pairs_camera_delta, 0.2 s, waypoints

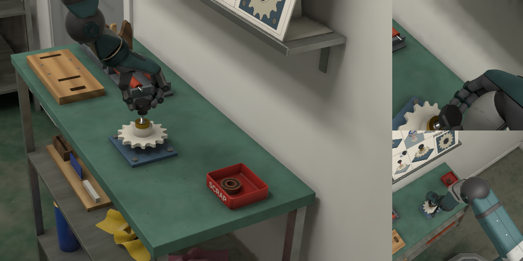R -116 -60 1398, -1 85 53, 90 -23 38, 30, tips 15 24 124, 23 71 125, 6 69 125. Camera 789, 3 -86 -52

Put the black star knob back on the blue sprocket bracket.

position x=+0 y=+7 z=+3 grip=-15 thumb thumb_x=+2 thumb_y=+20 thumb_z=-5 index index_x=-1 index_y=-12 index_z=-3 middle middle_x=+0 middle_y=-8 middle_z=-3
